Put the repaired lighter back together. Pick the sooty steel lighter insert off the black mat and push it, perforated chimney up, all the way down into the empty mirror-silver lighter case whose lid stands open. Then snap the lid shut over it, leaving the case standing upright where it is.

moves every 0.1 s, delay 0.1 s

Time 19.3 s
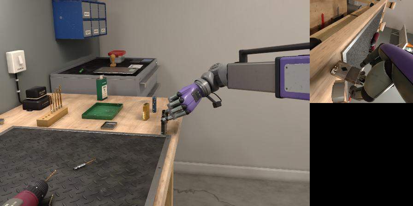C517 R508577477415550519482506402029t515513622i515579623m507534577r492529570l482532561e562544471

R497483501500500501500t500501500m499502505l500500508
R497483502m499502504l500501502
R497484502m500501503r500500501l500501502
R498488501
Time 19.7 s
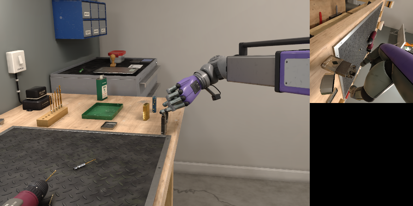C517 R506570478415549519482506402029t515514622i515581623m506536585r491531577l482532568e561537472

R498492500m500501502
R499495499l500500501
Rl500500501
hold
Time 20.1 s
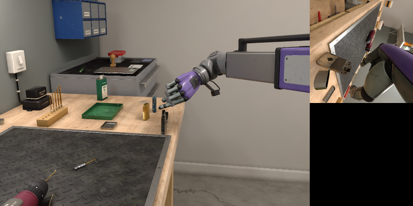C517 R506568478415549519482506402030t515514622i515581623m506537586r491531578l482532570e560535472

Rl500500501
Ri500501500
Rt515508501i500510499m500502503r500501501
Rt540527495i501529493m498522527r499506514l499502507
Rt552549480i506546480m496572535r493546539l492520526
Rt536564463i508542476m498597512r492584529l482557529
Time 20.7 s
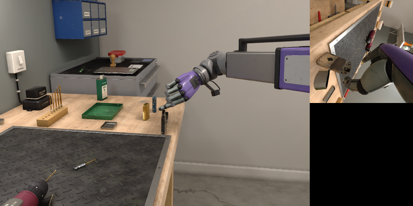C517 R506568478415549519482506402031t545530621i516602619m505549606r491535589l481534575e560535472

Rt500565457i509529477m501584482r493593500l477576506
Rt484544469i506513487m502544476r498560482l486561487
Rt488518487i503502497m501510492r500524484l494531482
Rt495501500i498489511m500493506r500506494l501510492
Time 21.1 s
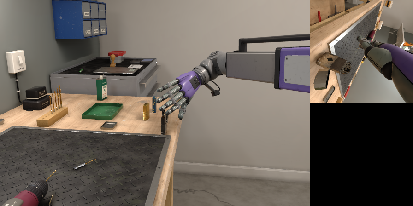C517 R506568478415549519482506402025t559602574i526638594m504646601r483634601l459615587e560535472

Rt497486510i492462526m499463520r500485510l501498502
Rt489472513i491432525m500418510r503439517l505469517
Rt478460507i496429512m502408481r506411496l514432509
Rt470458496i500454501r508422470l518426484
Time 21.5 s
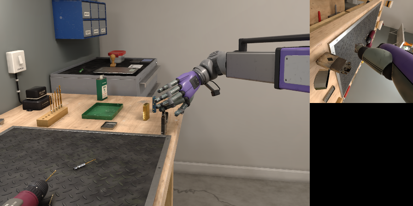C517 R506568478415549519482506402000t550582587i517585623m504582622r485594618l463597599e560535472

Rm502476475r502459468l511451474
Rt488485495m501492488l508482476
Rt495497497m500496492r501496492
R500500499t498498499i500497499m500497496r501497493l502498495
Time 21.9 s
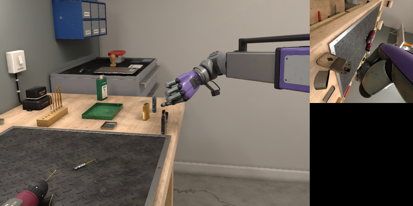C517 R506568478415549519482506402000t524547581i518554621m506537589r491534584l479533573e560535472

R500502499t498498499m500499498l501499498
R501505499i500496499
R501508500
R501510500
